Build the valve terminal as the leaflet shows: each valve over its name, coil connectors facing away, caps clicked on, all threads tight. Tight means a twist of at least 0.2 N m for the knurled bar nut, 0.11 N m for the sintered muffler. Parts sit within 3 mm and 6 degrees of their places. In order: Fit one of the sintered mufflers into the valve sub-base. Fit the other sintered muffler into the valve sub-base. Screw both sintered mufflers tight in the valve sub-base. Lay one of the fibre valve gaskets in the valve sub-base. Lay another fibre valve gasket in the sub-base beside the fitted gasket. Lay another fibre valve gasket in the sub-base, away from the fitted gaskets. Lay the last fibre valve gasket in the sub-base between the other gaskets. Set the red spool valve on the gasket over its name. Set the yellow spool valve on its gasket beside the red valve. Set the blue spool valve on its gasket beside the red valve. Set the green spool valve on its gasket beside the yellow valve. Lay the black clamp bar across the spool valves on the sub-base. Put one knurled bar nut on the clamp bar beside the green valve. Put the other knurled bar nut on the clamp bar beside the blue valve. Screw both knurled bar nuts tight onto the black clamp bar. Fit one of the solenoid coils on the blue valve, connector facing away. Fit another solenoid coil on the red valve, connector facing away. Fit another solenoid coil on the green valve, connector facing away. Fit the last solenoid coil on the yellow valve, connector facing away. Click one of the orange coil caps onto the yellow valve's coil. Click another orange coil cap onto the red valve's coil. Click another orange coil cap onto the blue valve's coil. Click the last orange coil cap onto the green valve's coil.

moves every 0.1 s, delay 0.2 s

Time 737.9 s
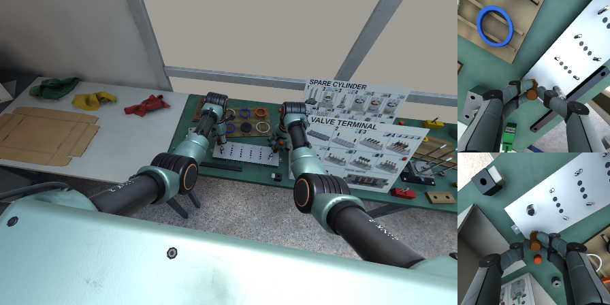C560 R550679361499600500437500577007t500487645i512513646m488510646e548605282 L483679371500600500530500405006t500512644i512491646m488488646e460606295

R498498499500558500500 L499498499500558500500t500483492i500511495m500514494
R498498499500557500500 L499498500500557500500
R498498500500556500500 L499498500500557500500t500481491i500512495m500515494
R499498500500557500500 L499498500500558500500t500479489i500514494m500517493
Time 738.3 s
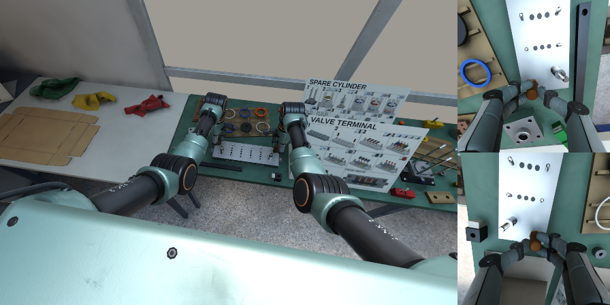C560 R550679360500600500516500599006t500488645i512512646m488510646e548605282 L483679371500600500448500415007t500513645i512491646m488488646e459607296

R499498500501557500500 L499498500500558500500
R499498501501558500500 L500498501500558500500
R500498501500558500500 L500498501500558500500m500517492
R500498501500557500500 L501498501500557500500
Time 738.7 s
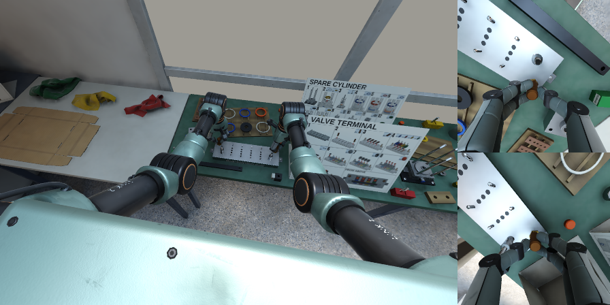C560 R549679361500600500584500554006t500487645i512512646m488510646e547605282 L483679371500600500401500483006t500513645i512491646m488488646e459606296

R501498501500556500500 L501498500500557500500
R501498501500556500500 L501498500500557500500
R501498501500557500500t500518491i500485494m500488495 L502498500500557500500t500483492i500511495m500514494
R502498501501556500500t500507497i500494498m500495498 L502498500500556500500t500493497i500504498m500505498
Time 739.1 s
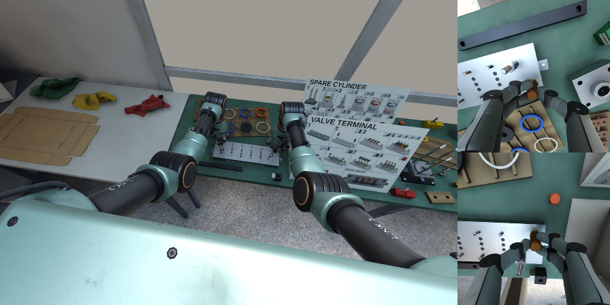C560 R549679361500600500596500473006t500488645i512512646m488510646e548604283 L483679372500600500422500563006t500513645i512491646m488488646e459606297

R502498500501556500500t500499500i500501500m500501500 L502498499500556500500t500501500i500499500m500499500
R502498500500539500500t500498500i500502500m500502500 L502498499501539500500t500502500i500498500m500498500
R502498499500515500500t500497500i500503500m500502500 L502498498501516500500t500503500i500497500m500497500
R501499499500503500500t500496500i500504500m500503500 Lt500504500i500497500m500497500
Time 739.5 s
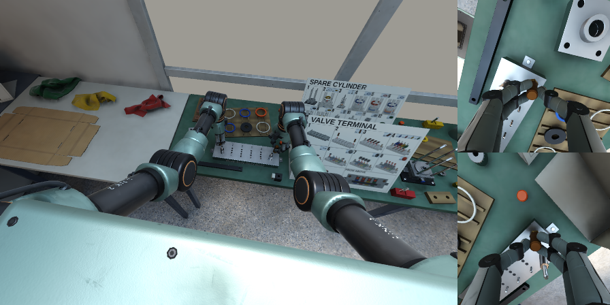C560 R549679361499600500547501412010t500486645i512514647m488512647e548604283 L483679372500600500491500600010t500514645i512489646m488486646e460605297

R501499498t500496500i500504499m500505499 Lm500497500
Rt500497500i500502500m500506499 L500499499t500501500m500499500
Ri500501500 Li500499499
Rm500502500
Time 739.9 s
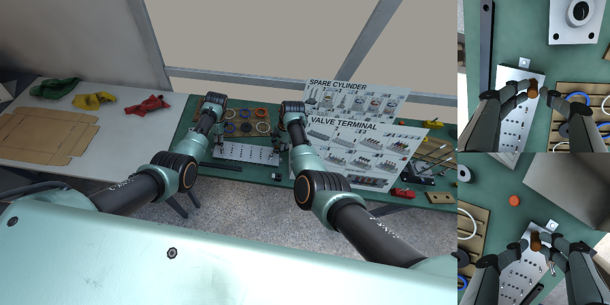C560 R549678362499600500541500409018t500482645i512518646m488516646e548604283 L483678372500600500498500600017t500518645i512485647m488483646e460606297

R500500498m500500501
hold
hold
Li500501500
